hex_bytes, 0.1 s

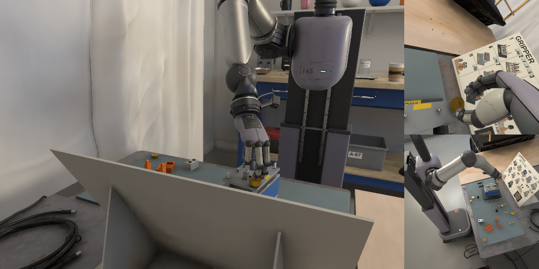R 111 255 551, -1 100 0, 15 0 -99, 27, tips 12 20 104, 20 59 105, 5 59 105, -8 34 55. Base. Camera 1146, 0 31 95, 100 0 0

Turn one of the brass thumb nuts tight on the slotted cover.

7FA8077FA7F97F959FA9D800800800800800800800800800800800800800800800
